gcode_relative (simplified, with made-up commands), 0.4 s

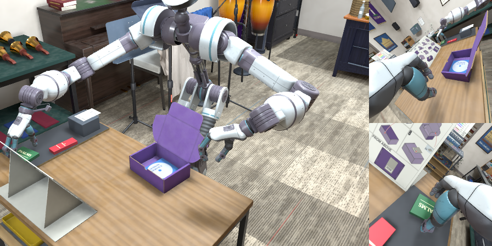R 912 -340 853, 0 0 -100, 100 8 0, 98, tips 21 -2 154, 30 115 155, 6 118 155. L 657 500 1020, 14 -22 -97, -54 80 -26, 30, tips 21 -33 153, 30 -83 154, 6 -83 155. Base. Camera 1652 1006 1841, -72 -46 -52, -55 83 2

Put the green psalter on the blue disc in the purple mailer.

T1 G91 G1 X-0.2 Y-0.2 Z-20.0 A0.0 B0.0 C0.0 S79.5
T1 M100 (thumb) 0.0 6.5 -0.1
T1 M100 (index) -0.2 -3.4 0.3
T1 M100 (middle) 0.1 -3.2 -0.6
T2 G91 G1 X0.0 Y0.0 Z0.0 A0.0 B0.0 C0.0 S29.9
